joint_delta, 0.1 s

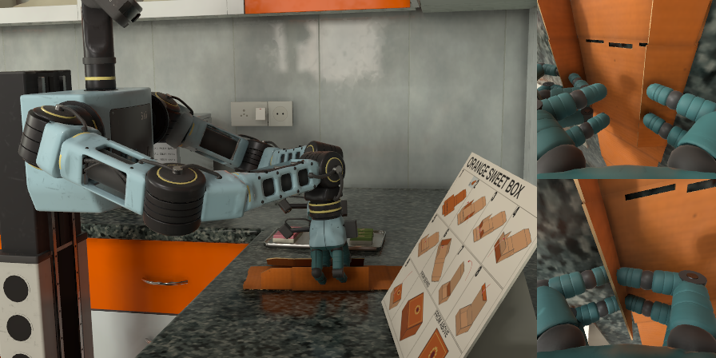R joints 70 22 -75 81 65 -91 -34, 540 -78 867, 11 0 -99, 1 100 0, 0, tips 19 -15 107, 19 -1 101, -19 4 107, -19 -8 107. L joints 56 34 -61 96 79 -71 -29, 503 23 892, 8 -54 -84, -14 83 -55, 37, tips 19 27 111, 19 -26 111, -19 -26 110, -19 27 111. Torso joints 671. Base. Camera 723 -1338 1283, -23 96 -16, 97 23 -2

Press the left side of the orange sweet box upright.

R500499500498501500500500t500508494i500490488m500484485r500515487 L488500503500500521491499t500500501i500500500m500500500r500501500
